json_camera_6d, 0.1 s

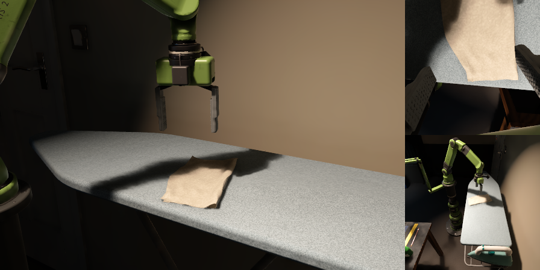R -29 -21 860, 4 95 31, 97 4 -22, 100. Camera 1251, -3 -95 -31
{"arm": {"position": [-0.029, -0.021, 0.860], "rotation": [0.221, -0.311, 0.924, 0.975, 0.036, -0.221], "gripper": 0.100}}

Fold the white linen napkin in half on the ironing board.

{"done": true}
